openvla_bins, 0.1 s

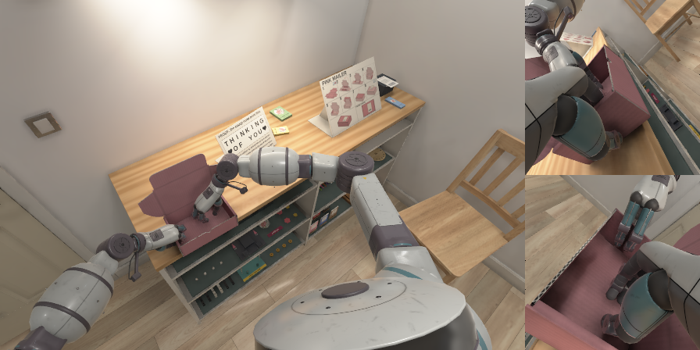R -217 167 1140, -7 60 80, -80 45 -40, 26, tips 21 35 152, 29 79 154, 6 83 155. L -332 255 1057, 4 35 93, -81 56 -18, 5, tips 22 -47 152, 30 -71 152, 6 -73 152. Base. Camera 1839, -1 -66 -75

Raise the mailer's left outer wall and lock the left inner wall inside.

128 128 128 128 128 128 63 128 128 128 128 128 128 128 128 128 128 128 129 120 119 136 1 128 128 128 128 128 128 128 128 128 128 128 128
